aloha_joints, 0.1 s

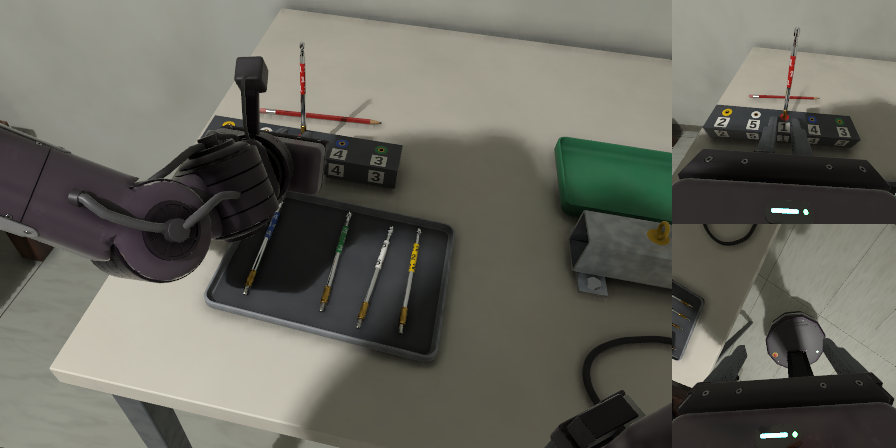R joints 7 -6 -44 98 0 -107 45, 369 71 185, 0 0 -100, 0 -100 0, 110. L joints -13 40 -26 72 45 -33 -116, 417 568 58, 54 72 -44, 80 -60 1, 19. Torso joints 901. Camera 248 114 441, 31 60 -74, 91 -42 3
[-0.221, 0.695, -0.458, 1.265, 0.786, -0.571, -2.025, 0.17, 0.114, -0.113, -0.775, 1.707, -0.001, -1.867, 0.782, 1.00, 0.901]

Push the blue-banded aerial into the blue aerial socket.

[-0.344, 0.772, -0.329, 1.472, 0.572, -0.730, -1.959, 0.17, 0.114, -0.113, -0.774, 1.707, -0.001, -1.867, 0.781, 1.00, 0.901]
